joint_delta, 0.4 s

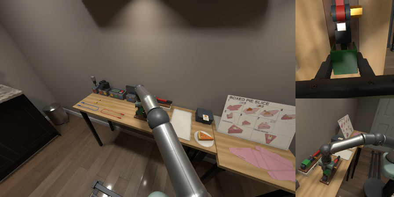R joints -43 63 -10 41 9 76 127, 587 458 79, 0 0 -100, -100 0 0, 47. Torso joints 502. Camera 14 180 688, 75 28 -60, 35 -94 0

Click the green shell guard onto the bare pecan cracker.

R499522501515502463498489
